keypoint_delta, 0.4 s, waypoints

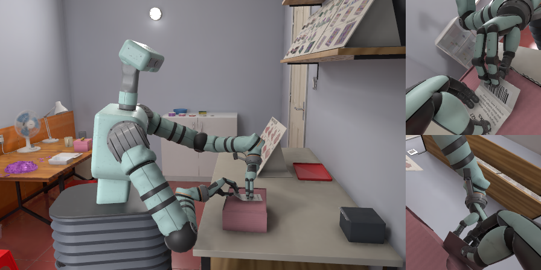R 116 471 1182, 84 50 21, 49 -87 12, 1, tips 14 31 103, 19 46 106, 4 45 105. L 174 480 1182, 1 100 0, 18 0 98, 32, tips 13 -17 105, 18 -62 105, 3 -62 106. Base. Camera 573, 0 20 98, 100 2 0

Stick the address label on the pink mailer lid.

R498500500489519497511481503t499486501i499508500m499509500 L501509500500500504498500495t500500500i500500500m500500499
